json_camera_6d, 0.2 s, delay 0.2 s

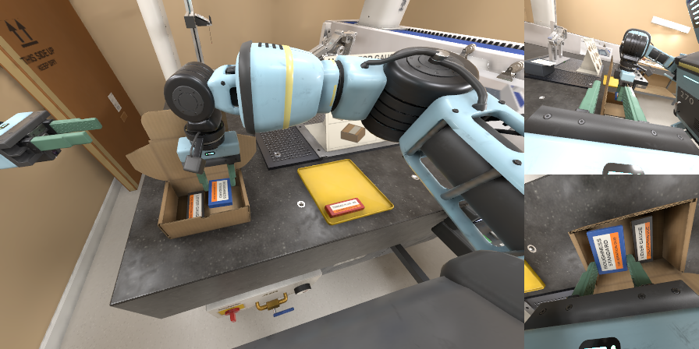R -102 19 417, 0 70 71, -97 17 -16, 52. L -330 -82 328, 97 -17 17, 24 70 -67, 40. Base. Head -14 46. Camera 399, 0 -70 -72
{"right": {"position": [-0.102, 0.019, 0.417], "rotation": [0.234, 0.693, -0.681, -0.972, 0.169, -0.163], "gripper": 0.052}, "left": {"position": [-0.330, -0.082, 0.328], "rotation": [0.002, -0.694, -0.720, 0.245, 0.698, -0.673], "gripper": 0.040}, "base": [0.000, 0.000, 0.000], "head": [-0.251, 0.799]}

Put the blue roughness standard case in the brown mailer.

{"right": {"position": [-0.104, 0.031, 0.441], "rotation": [0.235, 0.693, -0.682, -0.972, 0.169, -0.162], "gripper": 0.042}, "left": {"position": [-0.330, -0.082, 0.328], "rotation": [0.002, -0.694, -0.720, 0.245, 0.698, -0.673], "gripper": 0.040}, "base": [0.000, 0.000, 0.000], "head": [-0.254, 0.797]}
